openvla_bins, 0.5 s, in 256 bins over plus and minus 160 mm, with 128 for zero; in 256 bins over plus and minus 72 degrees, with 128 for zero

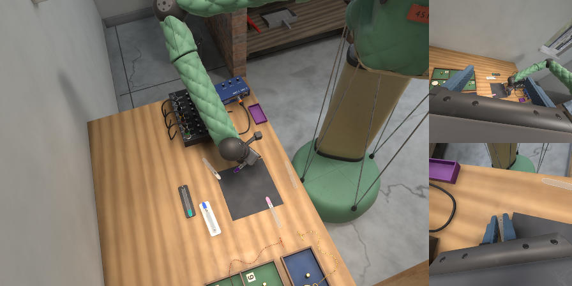R 157 43 1228, 48 12 87, 67 59 -45, 12. L 415 87 461, -90 6 43, 7 -96 28, 110. Camera 1896, -8 -55 -83

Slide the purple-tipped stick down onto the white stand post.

116 121 87 128 132 134 19 128 128 128 128 128 128 255
